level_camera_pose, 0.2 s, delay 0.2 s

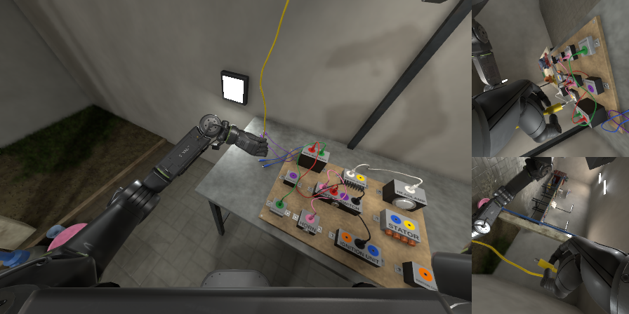R 103 1 354, -56 39 73, -81 -11 -57, 1, tips 15 29 90, 16 48 91, 5 38 52, -8 37 47, -18 35 43. L 99 409 391, 74 44 50, -55 -2 83, 8, tips 14 -24 90, 15 -54 91, 6 -36 63, -8 -34 56, -18 -33 50. Base. Head 0 50. Camera 621, 0 77 64, 100 0 0
R526500339444539573419489443001t500500500i500500500m500500500r500500500l500500500 L525602348574544550445498583008t500500500i500500500m500500500r500500500l500500500 B500500500 E500500

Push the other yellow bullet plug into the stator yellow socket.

R526500339444539573419489443000t501508496i502492496r500499500 L525602348574544550445498583001t500495500i501505500r501500500 E499500
